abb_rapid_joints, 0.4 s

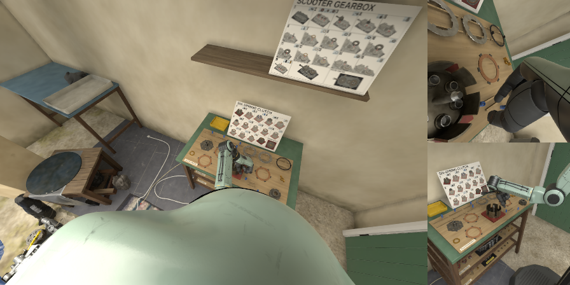R joints -19 11 81 -42 -101 64, 497 6 106, -31 -20 -93, 54 -84 1, 9, tips 20 37 149, 21 76 151, 8 52 90, -13 48 80. Torso joints 829. Base. Camera 52 19 986, 53 25 -81, 43 -90 0
MoveAbsJ [-19.4,11.3,80.8,-41.9,-101.1,64.1], vmax, fine, tool0;
g_MoveTo 8.7;
Set_thumb [19.6,36.6,148.9];
Set_index [21.2,76.3,150.7];
Set_middle [7.6,52.3,89.8];
Set_ring [-13.3,48.4,79.8];
Set_torso [829.3];
Set_base [0.0,0.0,0.0];

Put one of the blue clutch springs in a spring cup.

MoveAbsJ [-16.2,4.4,84.5,-41.7,-86.6,53.8], vmax, fine, tool0;
g_MoveTo 9.0;
Set_thumb [19.8,36.6,148.9];
Set_index [21.1,76.3,150.6];
Set_middle [7.6,52.4,90.0];
Set_ring [-13.3,48.4,79.2];
